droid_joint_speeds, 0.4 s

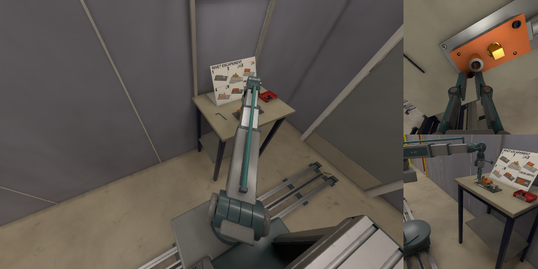R joints 41 97 116 116 0 -97 -16, 566 -453 914, 0 0 -100, -42 -91 0, 15. Torso joints 573. Base. Camera 24 137 1558, 58 -27 -77, -43 -90 0

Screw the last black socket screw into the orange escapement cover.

[0.01, 0.00, 0.002, 0.002, 0.00, 0.00, -1.06, 0.92, 0.000, 0.000, 0.000, 0.000]
